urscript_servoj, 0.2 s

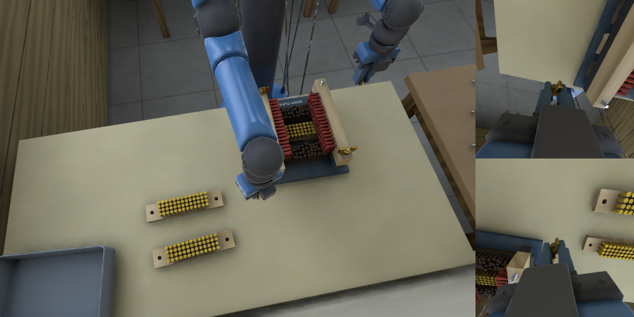R joints -6 22 68 0 -91 -15, 565 -160 95, -1 0 -100, 36 -93 -1, 17. L joints -3 -23 124 0 -101 7, 291 203 125, 0 0 -100, 6 -100 0, 17. Torso joints 809. Base. Camera 757 -234 789, -38 5 -92, 17 99 -1
servoj([-0.1120, 0.3890, 1.1935, 0.0039, -1.5909, -0.2548]) # right
rq_move(209) # right
servoj([-0.0539, -0.4020, 2.1611, 0.0046, -1.7603, 0.1139]) # left
rq_move(209) # left
set_torso([0.809])
set_base([0.000, 0.000, 0.0000])

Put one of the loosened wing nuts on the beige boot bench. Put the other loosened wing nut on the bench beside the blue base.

servoj([-0.1028, 0.4156, 1.0251, -0.0009, -1.4387, -0.1670]) # right
rq_move(255) # right
servoj([0.0806, -0.3978, 2.1164, 0.0039, -1.7169, -0.4048]) # left
rq_move(254) # left
set_base([0.000, 0.000, -0.0001])
